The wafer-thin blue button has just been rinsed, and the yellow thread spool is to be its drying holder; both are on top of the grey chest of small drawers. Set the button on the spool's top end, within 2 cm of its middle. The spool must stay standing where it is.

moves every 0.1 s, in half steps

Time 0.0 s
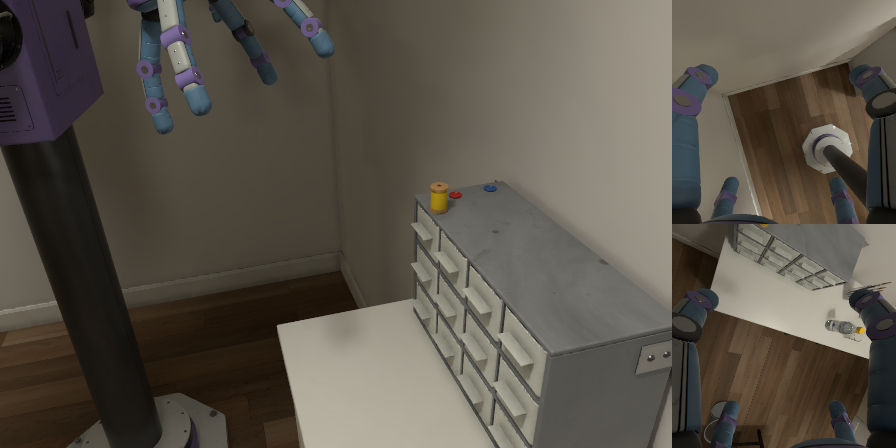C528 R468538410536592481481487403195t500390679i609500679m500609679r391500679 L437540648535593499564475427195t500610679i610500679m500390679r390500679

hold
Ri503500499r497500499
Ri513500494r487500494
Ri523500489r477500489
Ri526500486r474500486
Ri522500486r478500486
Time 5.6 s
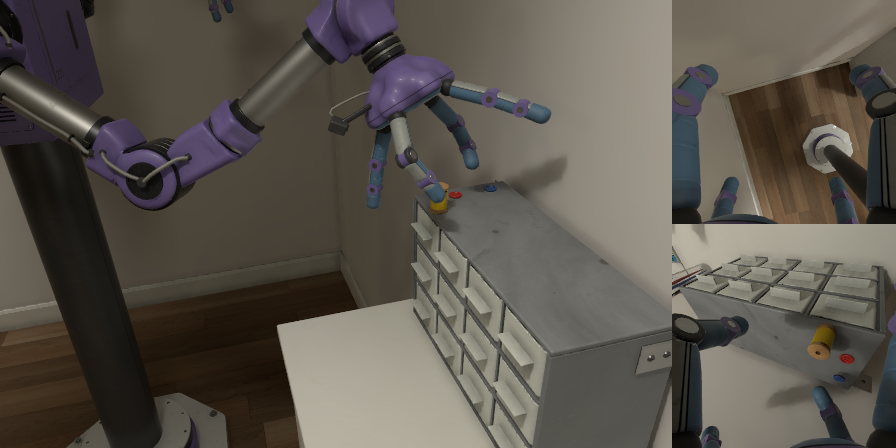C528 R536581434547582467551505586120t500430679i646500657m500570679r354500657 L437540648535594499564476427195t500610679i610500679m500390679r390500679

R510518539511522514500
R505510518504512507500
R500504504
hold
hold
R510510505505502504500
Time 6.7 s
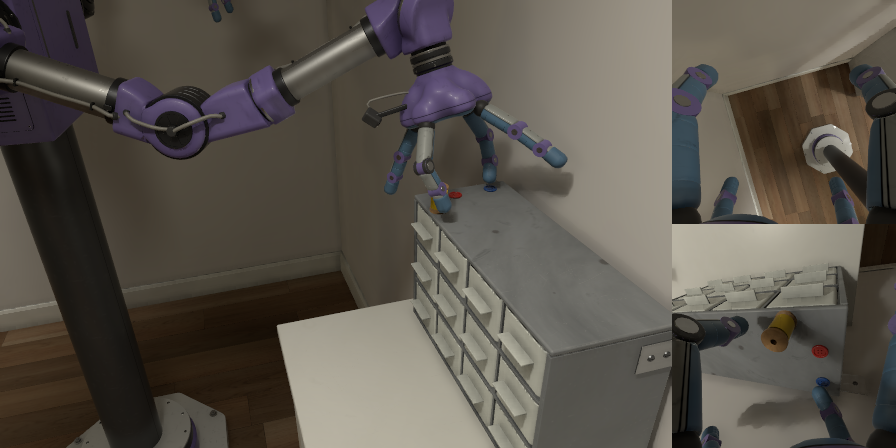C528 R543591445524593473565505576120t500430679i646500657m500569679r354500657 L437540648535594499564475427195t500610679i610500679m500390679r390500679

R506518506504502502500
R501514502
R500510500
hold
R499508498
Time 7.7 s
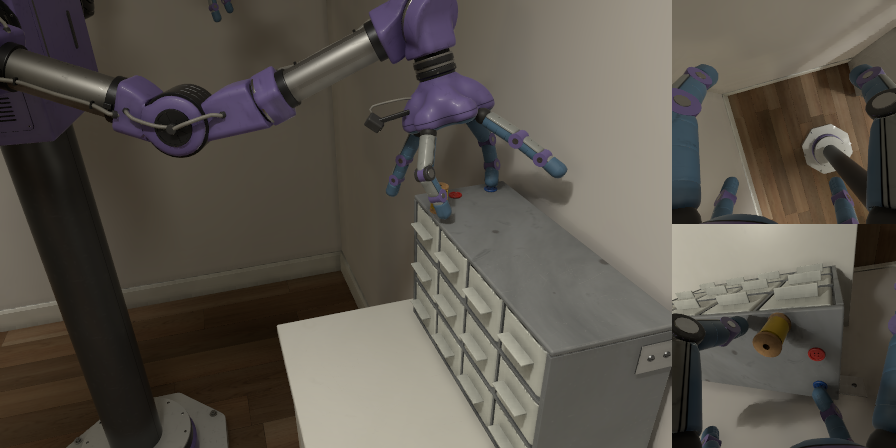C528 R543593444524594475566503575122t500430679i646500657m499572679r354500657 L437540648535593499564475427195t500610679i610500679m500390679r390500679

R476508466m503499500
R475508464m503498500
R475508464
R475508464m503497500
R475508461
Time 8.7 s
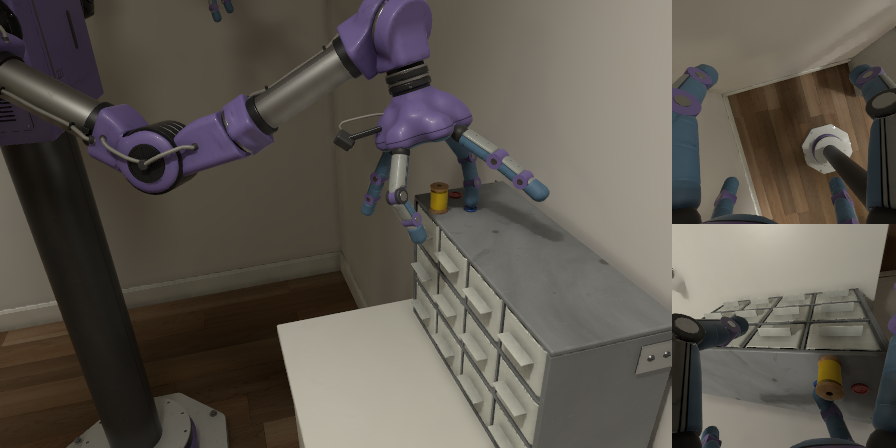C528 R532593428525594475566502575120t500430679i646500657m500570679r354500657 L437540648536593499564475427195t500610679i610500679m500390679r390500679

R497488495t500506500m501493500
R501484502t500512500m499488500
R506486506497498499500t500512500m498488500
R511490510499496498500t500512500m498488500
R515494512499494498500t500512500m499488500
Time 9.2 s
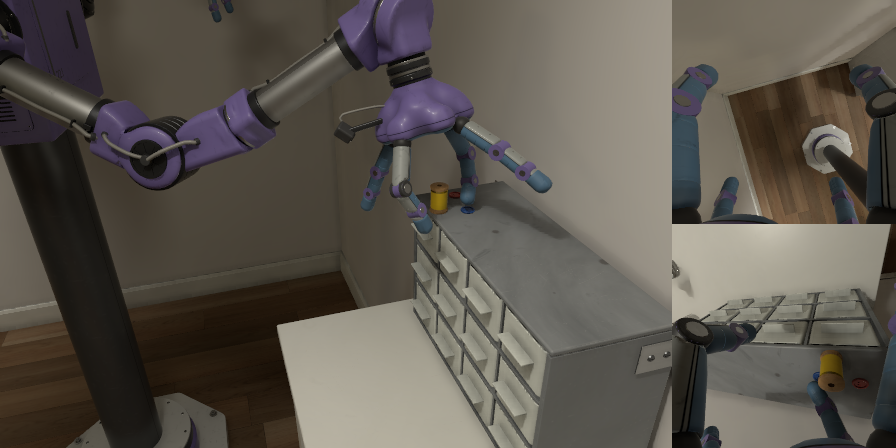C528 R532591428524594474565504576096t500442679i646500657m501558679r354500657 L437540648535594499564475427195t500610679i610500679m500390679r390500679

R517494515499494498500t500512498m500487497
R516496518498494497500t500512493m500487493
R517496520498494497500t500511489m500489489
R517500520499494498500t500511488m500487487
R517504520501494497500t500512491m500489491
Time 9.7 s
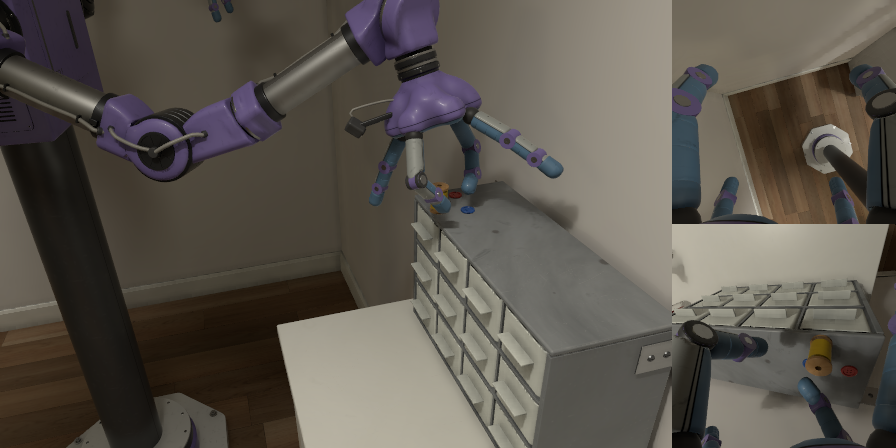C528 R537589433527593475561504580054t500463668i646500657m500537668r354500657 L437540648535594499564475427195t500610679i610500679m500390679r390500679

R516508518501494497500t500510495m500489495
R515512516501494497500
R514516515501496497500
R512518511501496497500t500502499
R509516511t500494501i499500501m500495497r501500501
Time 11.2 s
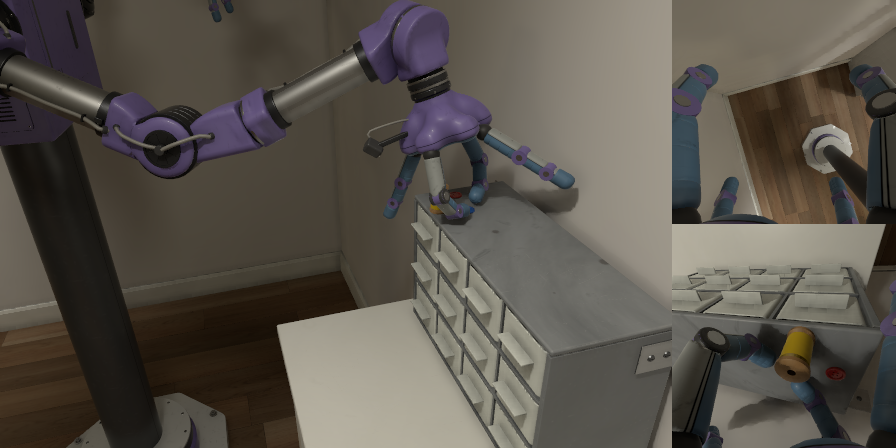C528 R544598439531592478556501583032t500474663i646500658m500526663r354500658 L437540648535593499564475427195t500610679i610500679m500390679r390500679

R500506500
R500504500
hold
R500504500
hold
R500504500
R500504500502500499500
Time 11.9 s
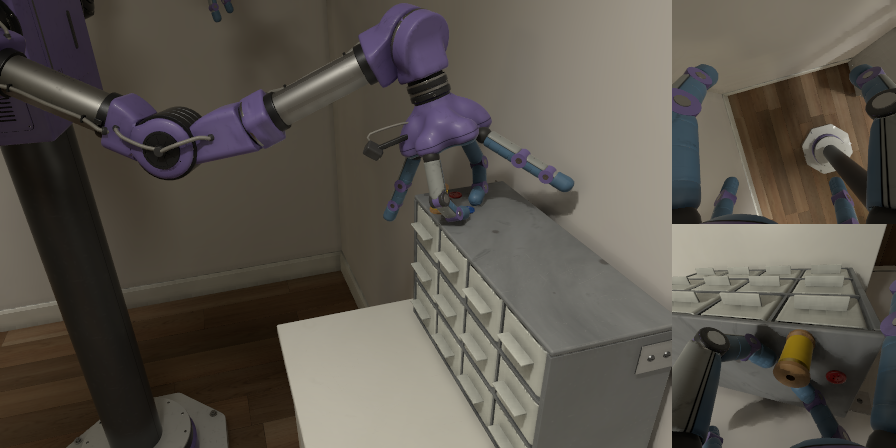C528 R544599439532592478556500583031t500475663i646500658m500525662r354500658 L437540648535593499564475427195t500610679i610500679m500390679r390500679

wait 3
R500502500m500500501
Rt500504501m500496501
R500500500
Rt500505500m500495500
Rt500505500m500495500
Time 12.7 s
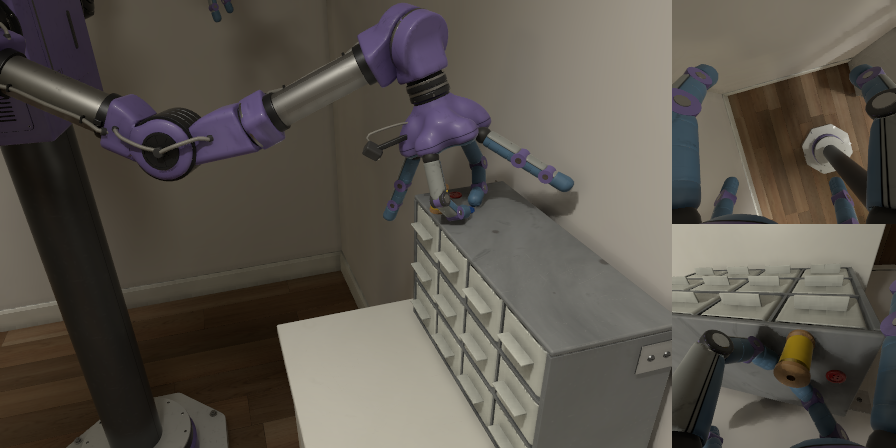C528 R544599439532592479556500583024t500478663i646500658m500522663r354500658 L437540648535593499564475427195t500610679i610500679m500390679r390500679

Rt500505500m500495500
Rt500505500m500495500
Rt500505500m501495500
Rt500501500m501498499
Rt500502497i498500502m500495496r502500502
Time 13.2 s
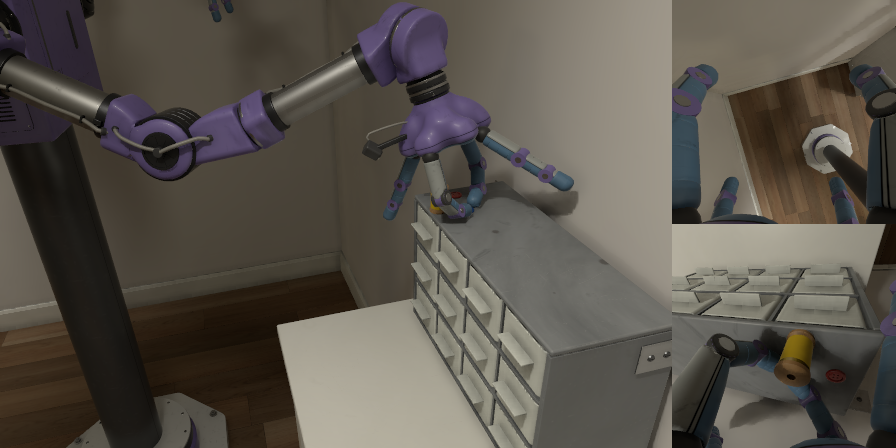C528 R544598439532592479556500583014t500484664i646500658m500518664r354500658 L437540648535593499564475427195t500610679i610500679m500390679r390500679

Rt500503496i494500505m500494495r506500505
Rt500504497i491500508m500493496r509500508
R500492500i491500507m500494497r509500507
R500482500t500503499m500496498r507500505
R497474502502498499500r503500502
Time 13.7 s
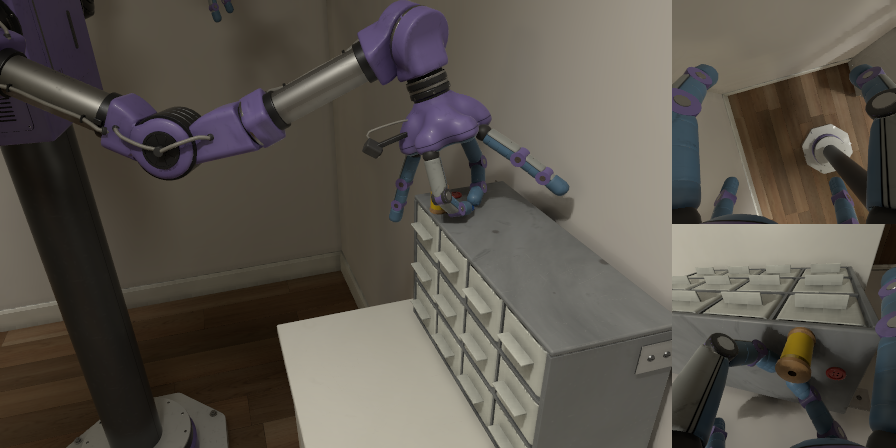C528 R544597439532592479556500583014t500484663i636500666m499518664r365500666 L437540648535594499564475427195t500610679i610500679m500390679r390500679

R494472502504496500500t500503498i497500502r503500502
R493474497504496500500m500495497r503500502
R493476493502496499500
hold
R499496498
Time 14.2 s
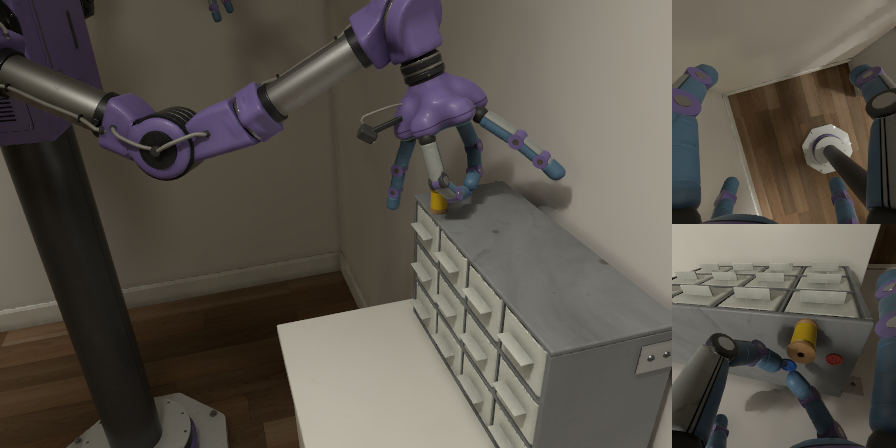C528 R542591439534592482553497585014t500484663i633500668m499518664r368500669 L437540648535593499564475427195t500610679i610500679m500390679r390500679

hold
hold
R496488493502498499500
R491476489501494497500
R481464496498486497500
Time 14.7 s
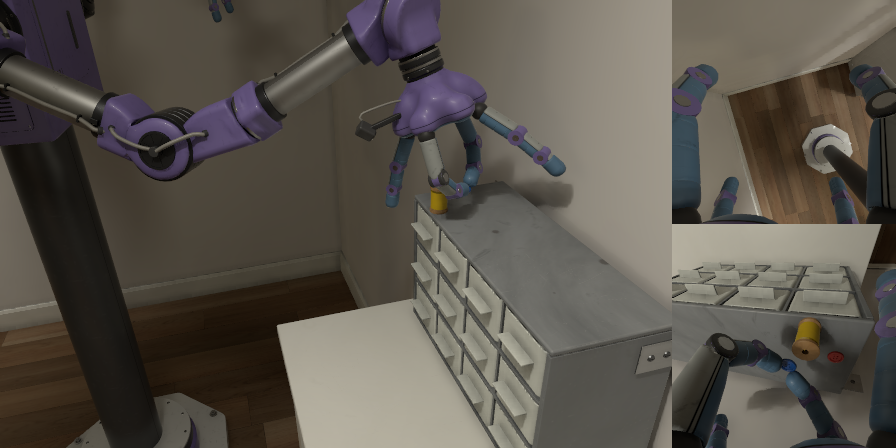C528 R542589438534592483552497585014t500484663i633500668m499518664r368500669 L437540648535594499564475427195t500610679i610500679m500390679r390500679

R472462508497480499500
R465480515498480504500
R466506517497482507500
R477520512499488506500i498500501m500495496r501500500
R488518507m500494496r502500501
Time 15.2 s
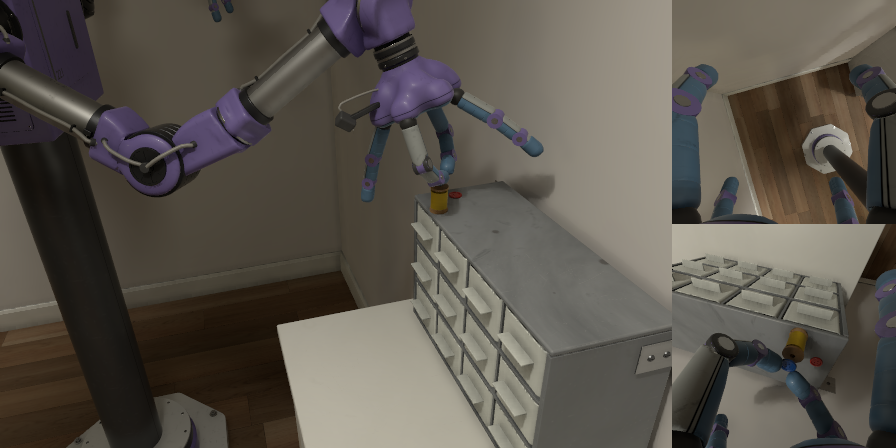C528 R534585441536592486537500593014t500484663i632500668m499518664r369500669 L437540648535593499564475427195t500610679i610500679m500390679r390500679

R495512503i497500502r503500502
R498510501m500495497r501500501
Ri499500500r499500500
Ri501500499r498500499
hold
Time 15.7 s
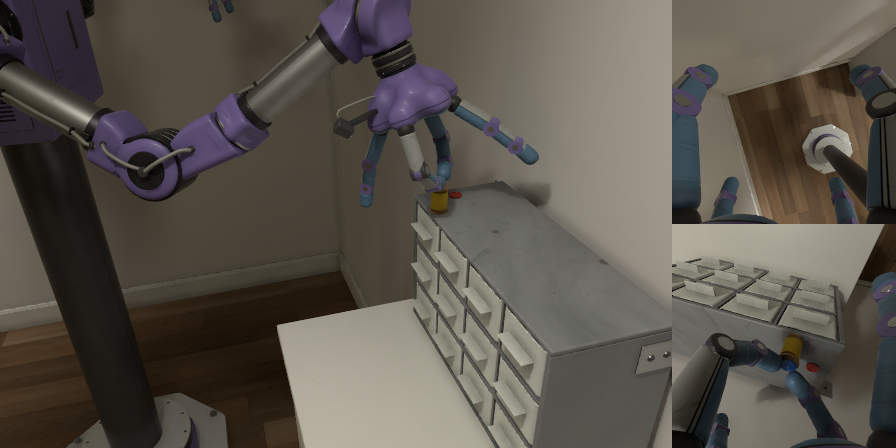C528 R533587441535593487537499593014t500484663i630500669m499517664r369500669 L437540648535593499564475427195t500610679i610500679m500390679r390500679

hold
Rt500501499m500498498
Rt500499500i499500501m500499500
Rt500498500m500502500
Rt500496500m500505500
Rt500496500i503500498r497500498
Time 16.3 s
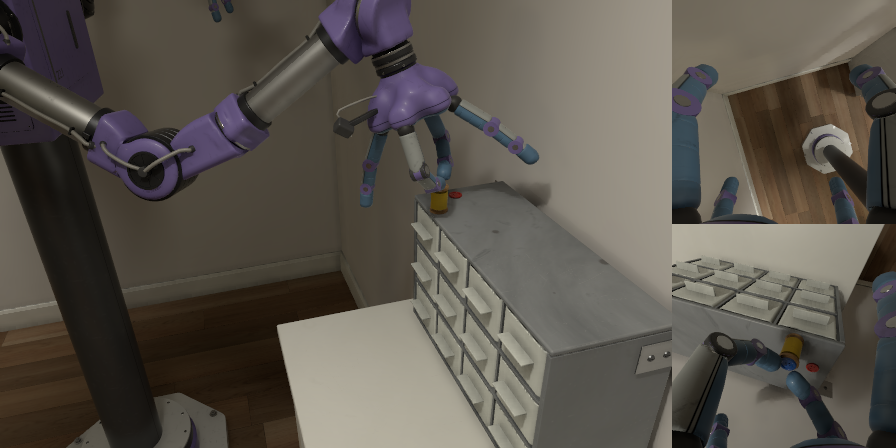C528 R533587441535593487537499593018t500481664i630500670m500519664r369500669 L437540648535594499564475427195t500610679i610500679m500390679r390500679

Ri509500493m500503500r491500493
Ri512500491r489500491
Rt500500499i511500491m500500499r490500492
R500496500i508500494r493500494
R497488502i505500496r495500496
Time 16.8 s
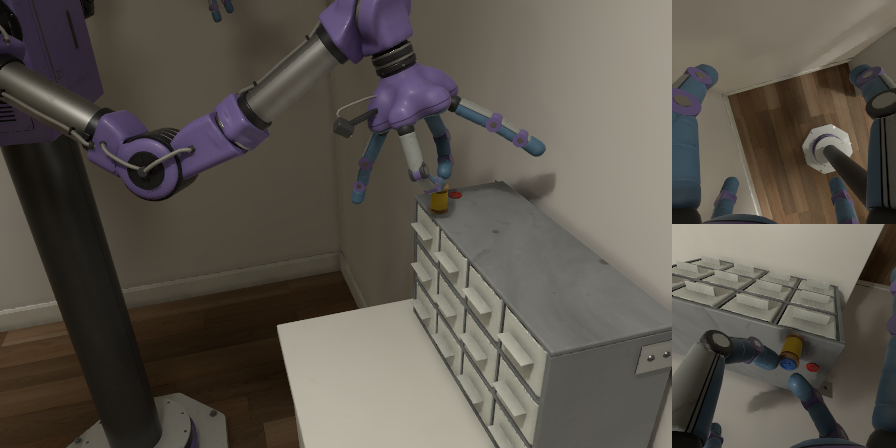C528 R533587441535593487537499593023t500479663i642500661m500522663r358500661 L437540648535593499564475427195t500610679i610500679m500390679r390500679

R497476502
R498462501498500497500
R500442500497500492500t500488500m500511500
R502422499498500489500
R502422499498500489500
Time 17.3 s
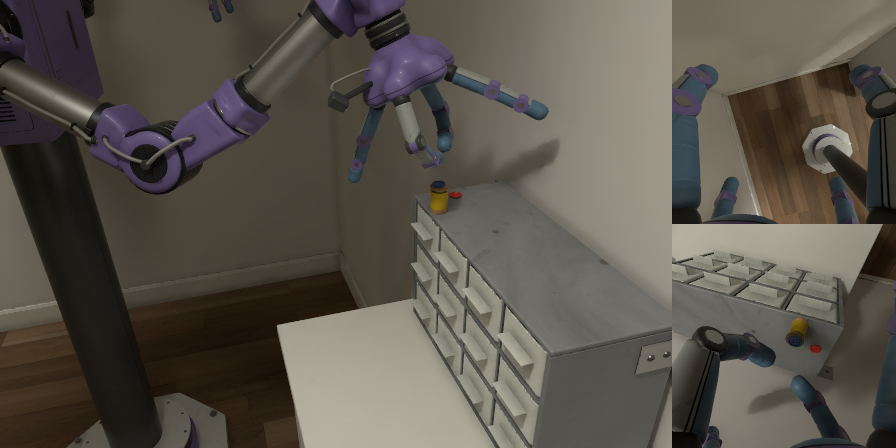C528 R533575441540591485537499593039t500470663i646500658m500528662r354500657 L437540648535594499564475427195t500610679i610500679m500390679r390500679

R502436499499500491500
R500460500498500494500
R500482500
hold
hold
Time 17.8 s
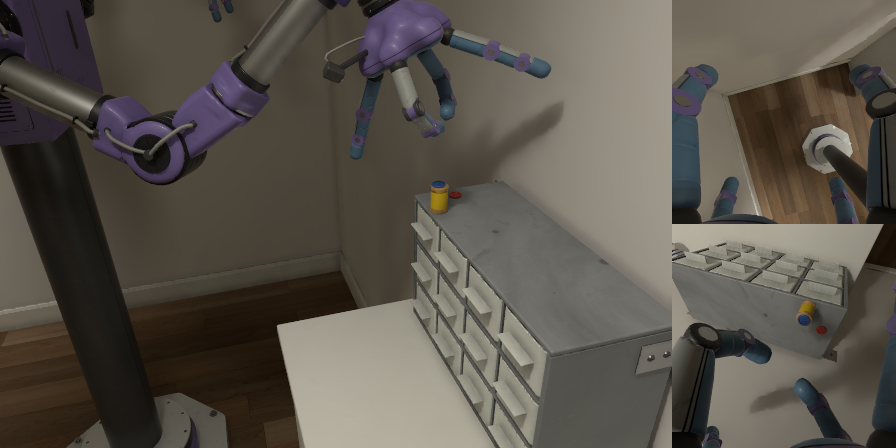C528 R533565441544588484537498593046t500467663i646500658m500532663r354500657 L437540648535594499564475427195t500610679i610500679m500390679r390500679

hold
hold
R500500500
hold
hold
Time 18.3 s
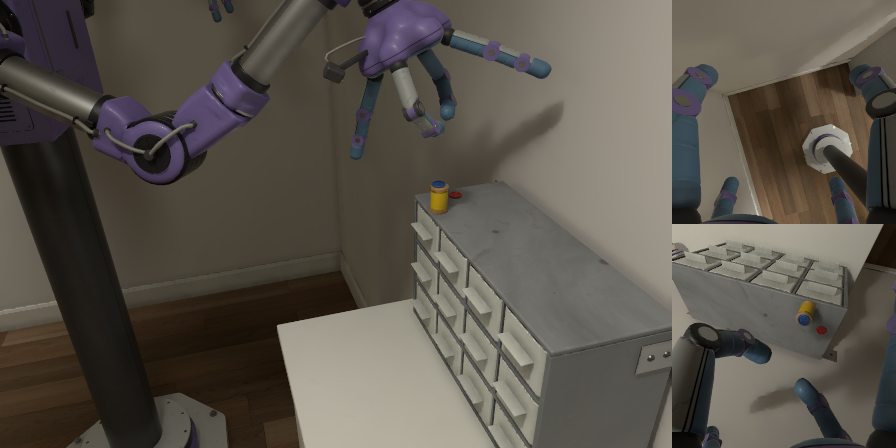C528 R533565441544588484537498593046t500467663i646500658m500532663r354500657 L437540648535594499564475427195t500610679i610500679m500390679r390500679

hold
hold
hold
hold
hold
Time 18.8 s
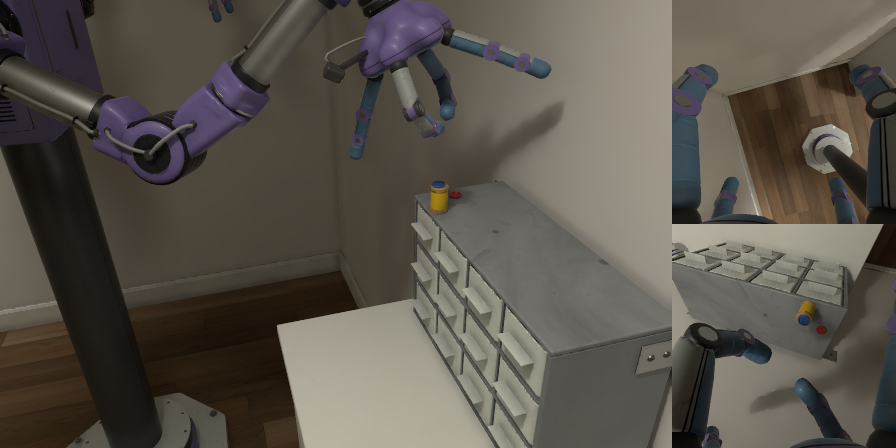C528 R533565441544588484537498593046t500467663i646500658m500532663r354500657 L437540648535593499564475427195t500610679i610500679m500390679r390500679

done
